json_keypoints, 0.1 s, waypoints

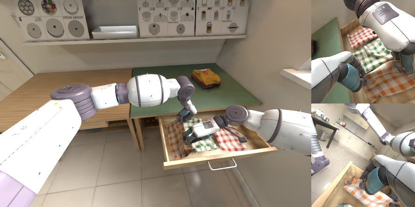R 449 -226 780, 0 37 -93, 3 93 37, 0, tips 22 49 152, 29 70 155, 6 67 153. L 593 -230 776, -2 36 -93, -6 93 37, 2, tips 23 -50 151, 30 -73 154, 6 -72 154. Base. Head -9 46. Camera 235 -12 1324, 69 -10 -72, -15 -99 0
{"right": {"points": [449.3, -270.4, 891.8, 449.0, -235.6, 776.5, 449.5, -217.0, 783.8], "thumb": [22.0, 49.5, 152.0], "index": [29.3, 70.0, 154.8], "middle": [6.1, 67.4, 153.5]}, "left": {"points": [596.0, -273.4, 887.8, 592.6, -219.4, 780.1, 594.0, -239.9, 772.0], "thumb": [22.6, -50.0, 151.0], "index": [29.7, -72.8, 154.0], "middle": [5.7, -72.1, 154.0]}, "base": [0.0, 0.0, 0.000], "head": [-0.150, 0.799]}

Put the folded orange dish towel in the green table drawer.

{"right": {"points": [450.9, -288.0, 872.9, 450.9, -256.2, 756.7, 451.4, -237.4, 763.6], "thumb": [23.2, 62.4, 147.2], "index": [29.3, 58.8, 150.5], "middle": [6.3, 64.0, 151.8]}, "left": {"points": [593.2, -285.3, 868.9, 590.4, -235.1, 759.5, 591.7, -253.9, 752.7], "thumb": [23.2, -58.8, 147.8], "index": [29.4, -64.0, 150.9], "middle": [6.1, -69.3, 152.7]}, "base": [0.0, 0.1, 0.001], "head": [-0.152, 0.799]}
